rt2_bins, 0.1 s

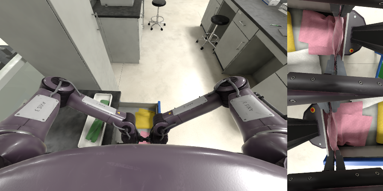R 197 -63 800, -13 3 -99, 99 -5 -13, 4. L 201 47 795, -14 -8 -99, -99 5 13, 4. Base. Head 0 58. Camera 124 0 1528, 53 0 -85, 0 -100 0

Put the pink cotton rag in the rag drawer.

0 130 128 123 127 132 128 241 130 128 123 127 132 128 247 128 128 128 128 128
